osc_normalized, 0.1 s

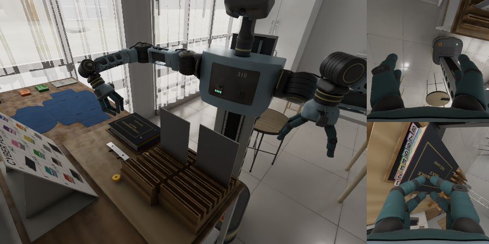R 352 -438 122, -8 61 -79, -39 71 59, 7, tips 18 -12 131, 19 12 131, -19 12 131, -19 -11 131. L 273 298 234, 0 0 -100, 0 -100 0, 112, tips 19 66 131, 19 -66 131, -19 -66 131, -19 66 131. Base. Camera 854 209 576, -72 -42 -55, -53 85 5

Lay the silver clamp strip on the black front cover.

[0.056, 0.044, 0.006, -0.079, -0.060, 0.112, 0.88, 0.000, 0.000, 0.000, 0.000, 0.000, 0.000, 0.000, 0.000, 0.000, 0.000, 0.000, 0.000, 0.000, 0.000, 0.000, 0.000, 0.000, 0.000, -1.00, 0.000, 0.000, 0.000, 0.000, 0.000, 0.000, 0.000, 0.000, 0.000, 0.000, 0.000, 0.000, 0.000, 0.000, 0.000]
